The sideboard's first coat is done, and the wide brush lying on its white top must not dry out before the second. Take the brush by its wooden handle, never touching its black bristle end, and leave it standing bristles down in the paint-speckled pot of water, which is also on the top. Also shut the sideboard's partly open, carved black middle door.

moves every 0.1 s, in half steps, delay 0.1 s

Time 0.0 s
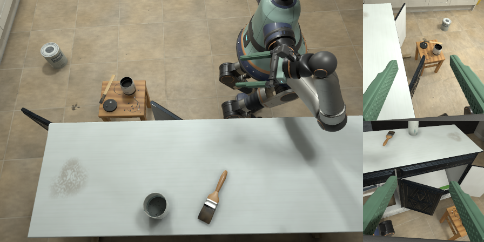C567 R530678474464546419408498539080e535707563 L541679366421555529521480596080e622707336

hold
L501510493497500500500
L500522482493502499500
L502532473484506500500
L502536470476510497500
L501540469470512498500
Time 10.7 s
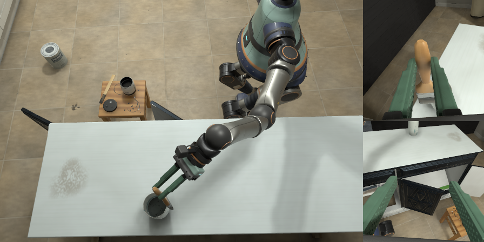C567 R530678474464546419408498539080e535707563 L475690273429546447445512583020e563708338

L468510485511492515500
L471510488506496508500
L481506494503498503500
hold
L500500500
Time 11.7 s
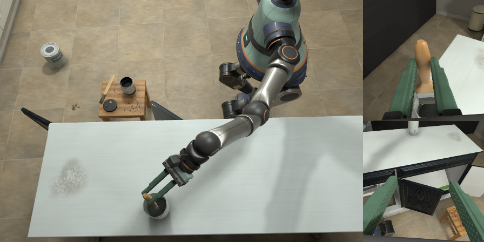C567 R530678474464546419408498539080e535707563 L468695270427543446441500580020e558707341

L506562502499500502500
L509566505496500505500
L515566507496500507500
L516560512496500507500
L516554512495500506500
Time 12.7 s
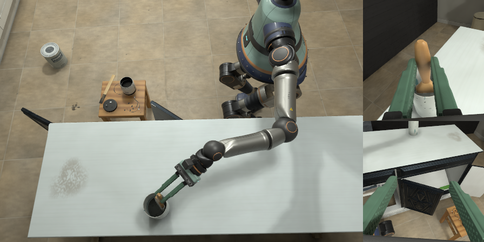C567 R530678474464546419408498539080e535707563 L474725274424533444440500580020e586720330

L505522504
L503514503
hold
hold
hold
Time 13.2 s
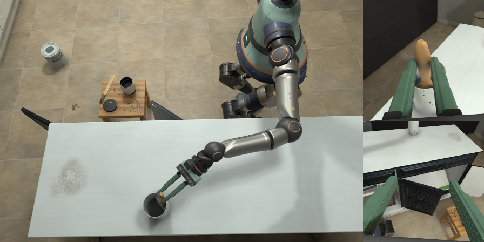C567 R530678474464546419408498539080e535707563 L475729275424532444441500580020e589718330

hold
hold
L500498497
hold
hold
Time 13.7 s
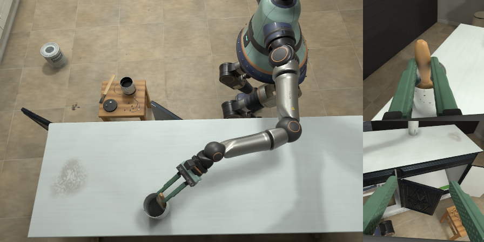C567 R530678474464546419408498539080e535707563 L475729275424532444440500580020e589718330

hold
L500500500500500500530
hold
hold
hold
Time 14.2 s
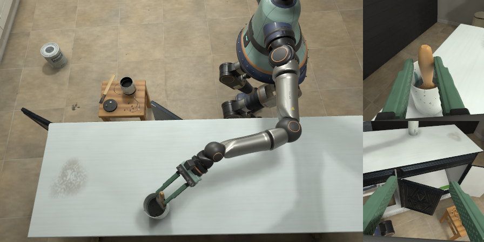C567 R530678474464546419408498539080e535707563 L475729275424532444440500580035e588719330

hold
hold
hold
hold
hold
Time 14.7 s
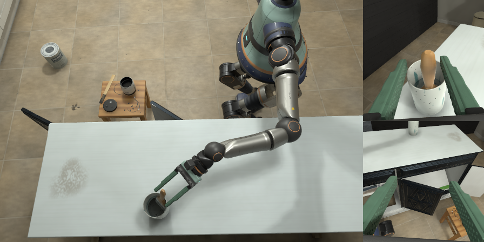C567 R530678474464546419408498539080e535707563 L475729275424532444440500580050e588719330

hold
L499500502
hold
hold
hold
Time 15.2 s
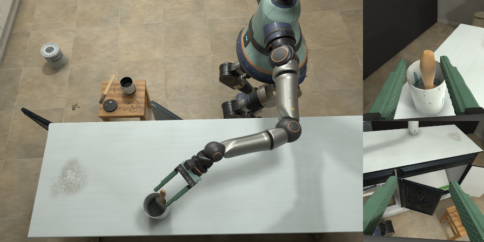C567 R530678474464546419408498539080e535707563 L475729275424532444440500580050e588719330

L514500515
L527498534
L534500559e552466498
L533506578e550472501
L526512592503502497500e540478503
